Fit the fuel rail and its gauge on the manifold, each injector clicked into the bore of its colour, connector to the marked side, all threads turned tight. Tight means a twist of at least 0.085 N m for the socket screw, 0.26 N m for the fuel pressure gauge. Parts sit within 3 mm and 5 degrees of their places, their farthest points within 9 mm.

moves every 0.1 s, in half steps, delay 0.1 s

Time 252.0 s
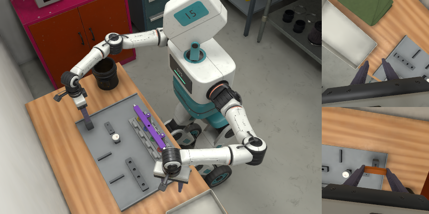C555 R391835477500600500449500586078e432775539 L501818372500600500403500524050e573765385

hold
hold
R500500500500498500525
hold
R500500500500500500500
hold
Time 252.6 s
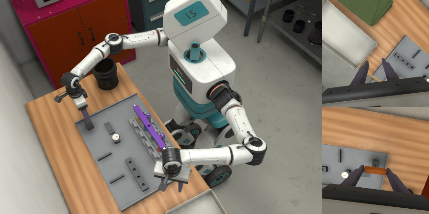C555 R391836477500600500449500586096e432776540 L501818372500600500403500524050e573765385

hold
hold
hold
hold
hold
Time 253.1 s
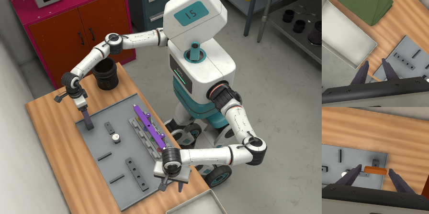C555 R391836477500600500449500586103e432776539 L501818372500600500403500524050e573765385

hold
R500484500
R502466499
R512450493500494500500
R526446485500486500460
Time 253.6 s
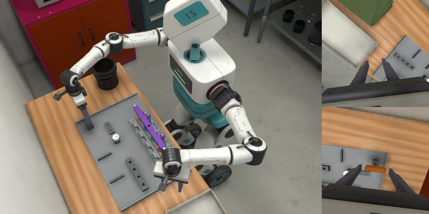C555 R392831476500600500448500586103e432774539 L501818372500600500403500524050e573765385

R542466477500476500460
R556494469500468500460
R560506464500464500500
R563508465500464500500
R565510464502464499471e508496486
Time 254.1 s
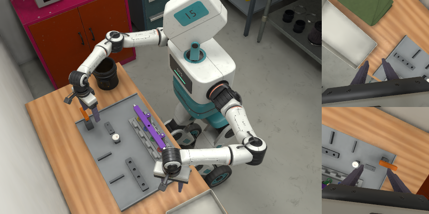C555 R405826469499600500427500569078e434771538 L501818372500600500403500524050e573765385

R563510465501464497500
R562508463499466498500
R563512465500466500500
R561524466500466500500
R555542467499468498500
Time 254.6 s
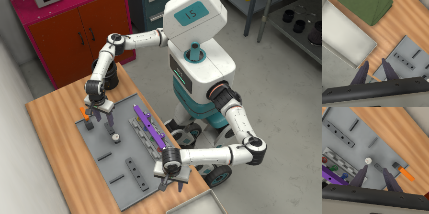C555 R423829459499600500409499540060e436771533 L501818372500600500403500524050e573765385

R536566478499478498500
R517580490500490500500
R505566497
R502542499
R500520500
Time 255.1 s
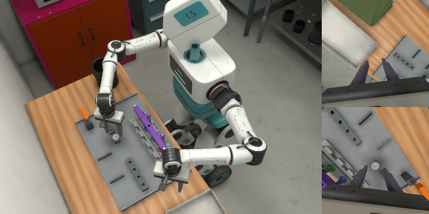C555 R429846455500600500404500527060e436779529 L501818372500600500403500524050e573765385

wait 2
R500500500
R500502500
R500512500
R500524500
R500534500
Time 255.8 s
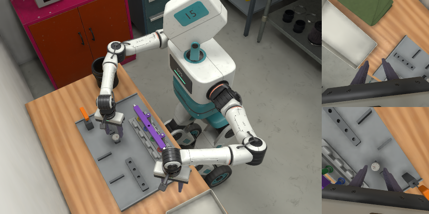C555 R429849455500600500404500528060e435780530 L501818372500600500403500524050e573765385

R500540500
R498538501
R498528501
R500514500
hold
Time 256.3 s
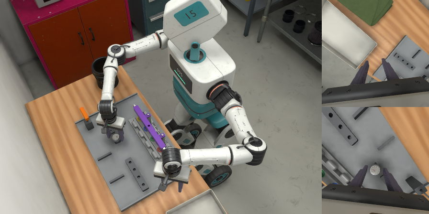C555 R429858455500600500404500528060e435785530 L501818372500600500403500524050e573765385

hold
R500500500500500500473
hold
hold
hold
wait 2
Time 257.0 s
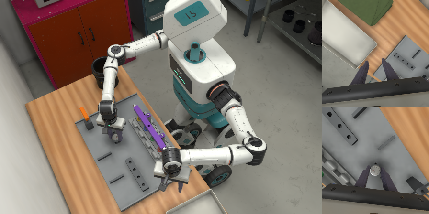C555 R429859455500600500404500528038e435786529 L501818372500600500403500524050e573765385

hold
hold
R500484500500500500493
R500464500500500500504
R500434500
R502412499
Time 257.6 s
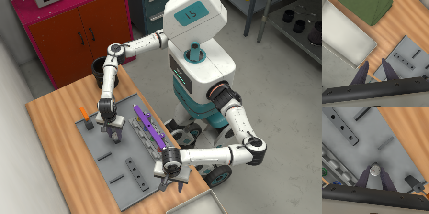C555 R429853455500600500404500528038e435784530 L501818372500600500403500524050e573765385

R510400501500498500500
R523402503500494500500
R546414504502488499500
R568432503502482499500e513456499
R587456504500476500500
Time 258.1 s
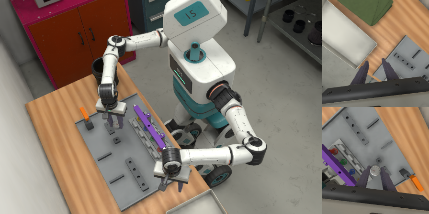C555 R437828455500600500402500521038e437771530 L501818372500600500403500524050e573765385

R598478507500474500500
R602494507502472499500
R602500507501472497500
R593502508501476497500
R579506506500480500500
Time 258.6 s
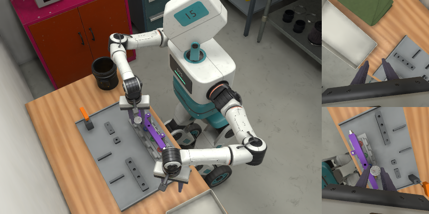C555 R464824457500600500400500496038e440766528 L501818372500600500403500524050e573765385

R549514502500486500500
R521522500
R504516500
hold
hold
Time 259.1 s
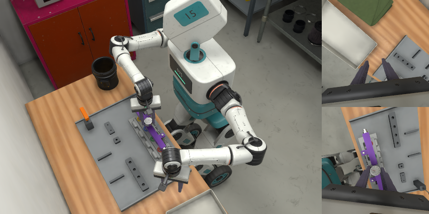C555 R473827458500600500401500488038e441767525 L501818372500600500403500524050e573765385

R500508500
R501514502
R501516502
R500514500
hold
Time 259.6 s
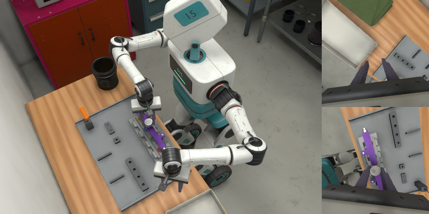C555 R473830458499600500401499488038e441768525 L501818372500600500403500524050e573765385

R500504500
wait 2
R501502502500544500500e502488503
R503502501500590500500
R503502501499608498500
R503502501499608498500
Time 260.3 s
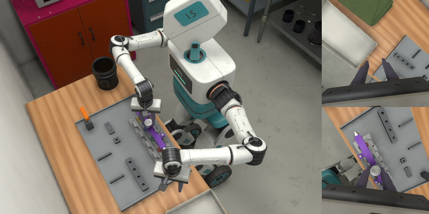C555 R473830458499600500402499521038e441766525 L501818372500600500403500524050e573765385

R502502499502608499500e508476502
R502502499501608497500
R500502500499606498500
R500502500500606500500
R500502500500608500500
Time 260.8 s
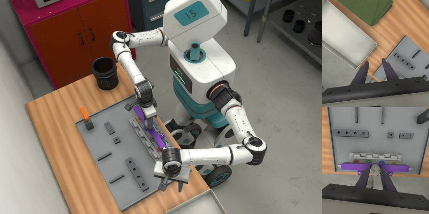C555 R473830457500600500467500594038e443761526 L501818372500600500403500524050e573765385

R500502500500608500500e514472504
R500502500500608500500
R500502500500608500500
R500502500500608500500
R500502500500608500500e519468501
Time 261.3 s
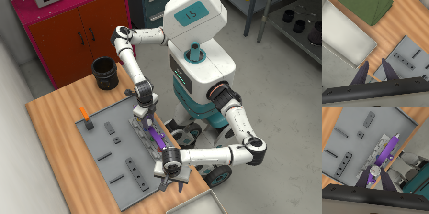C555 R473830457500600500564500577038e446754527 L501818372500600500403500524050e573765385

R500502500501606502500
R500502500501606502500
R501502502500608500500
R501502502500608500500
R501502502500606500500e530468500
